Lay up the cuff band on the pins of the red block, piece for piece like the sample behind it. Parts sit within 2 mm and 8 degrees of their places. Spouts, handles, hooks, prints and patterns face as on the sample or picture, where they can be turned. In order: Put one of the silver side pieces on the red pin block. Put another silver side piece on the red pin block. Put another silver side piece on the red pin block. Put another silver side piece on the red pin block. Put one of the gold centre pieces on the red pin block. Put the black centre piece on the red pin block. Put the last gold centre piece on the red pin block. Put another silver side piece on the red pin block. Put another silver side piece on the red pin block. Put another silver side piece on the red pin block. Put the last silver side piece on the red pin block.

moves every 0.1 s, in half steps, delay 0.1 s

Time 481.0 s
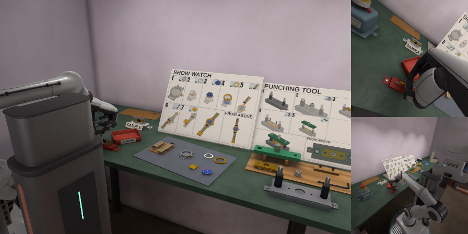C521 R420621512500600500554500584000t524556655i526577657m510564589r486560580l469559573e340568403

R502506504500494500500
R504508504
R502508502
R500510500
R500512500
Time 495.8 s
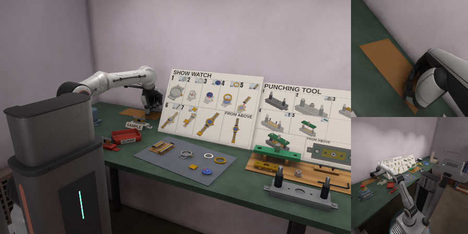C521 R461634608500600500507500600000t525553654i526580656m509562605r486557593l470555584e405571489

Ri501495500
Rt500499500i500499499
Rt500502499i500497498m500500499r499500499l500500499
R498500498t501505497i501495497m500499495r500500496l500500496
Rt501506497l501501496
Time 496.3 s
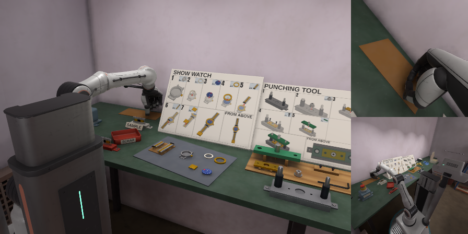C521 R461634608500600500507500600000t524555655i526577657m509562604r486557593l470555584e405570489

Ri501494497m500500495r500500496l501501496
Rt501506497m500500495r500500496l501501496
Rr500500496
Rm500500496r500501496l500501497
R500490498m500500496r499501496l500501497
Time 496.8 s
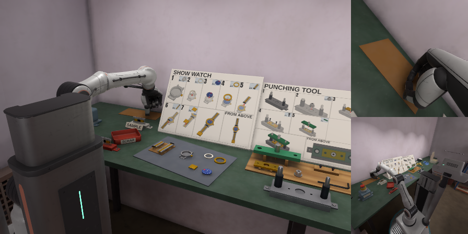C521 R461634608500600500507500600000t524555655i527577657m509562596r486557586l470557577e405570489

R500474498
R496448492m500501496r499501497l500501497
R489426481500502500500
R480422459500504500500m500501497r500502498l500501498
R468436434500508500500
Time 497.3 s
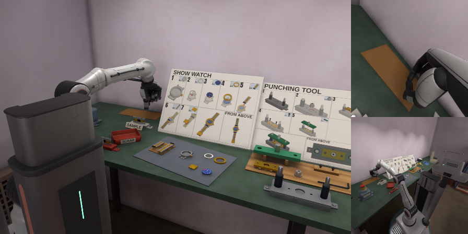C521 R459622605500600500508500600000t524555655i526577657m509563590r486558581l469559573e404569488

R459456412500512500500
R455476406500514500500m500501500r500502499
R452490403498514500500
R450498401498516500500
R450500399498518500500
